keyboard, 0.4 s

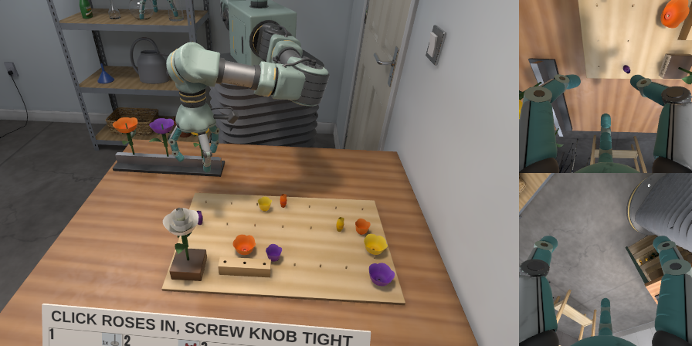R -443 328 1654, 0 100 0, 34 0 -94, 142, tips 0 -82 147, 71 41 147, -71 41 147. L -151 490 753, 0 100 1, 45 1 -89, 82, tips 0 49 146, 43 -25 147, -43 -24 147. Base. Camera 672, 0 58 81, 100 0 0

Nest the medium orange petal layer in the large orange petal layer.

L> d49 f29 s70 q6
